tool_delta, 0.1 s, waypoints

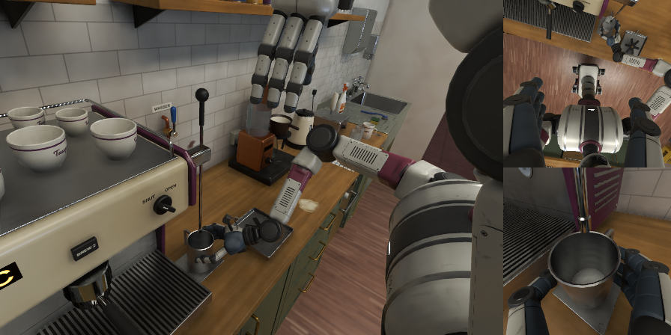R -83 696 622, -91 42 1, 1 0 100, 76, tips 0 -49 145, 23 46 147, 0 45 147, -23 45 147. L 71 98 404, 0 100 0, 43 0 90, 126, tips 0 76 145, 23 -74 147, 0 -74 147, -23 -74 147. Camera 774, 6 52 85, 99 -11 0

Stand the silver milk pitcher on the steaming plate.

R499500500500500500486t500506500i500496501m500496501r500496500 L500500500
